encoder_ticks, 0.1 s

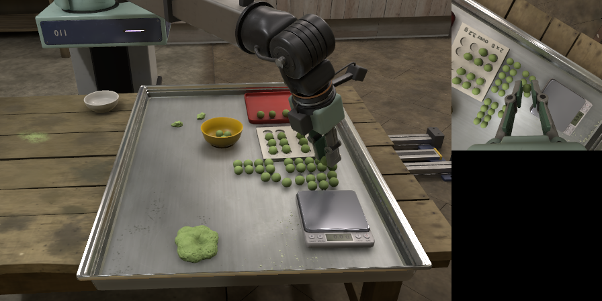R joints -34 89 199 199 21 -88 -89, 722 542 70, -19 30 -93, 85 53 0, 17. Torso joints 253. Camera 1375 340 494, -85 3 -53, 4 100 -2
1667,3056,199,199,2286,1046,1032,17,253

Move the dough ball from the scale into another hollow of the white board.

1632,3055,176,175,2288,1036,1018,15,253
